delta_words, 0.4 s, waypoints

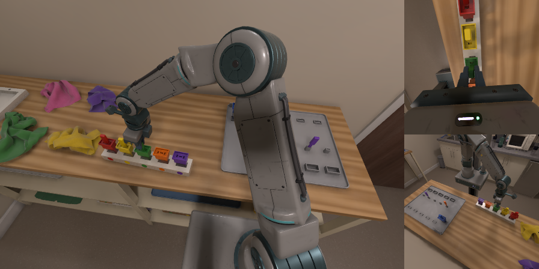R -231 582 405, -17 99 1, 21 2 98, 13. Base. Camera 1573, 0 79 61, 100 0 0

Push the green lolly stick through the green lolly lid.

R down 2 tipaway 0 open 19 B500500500
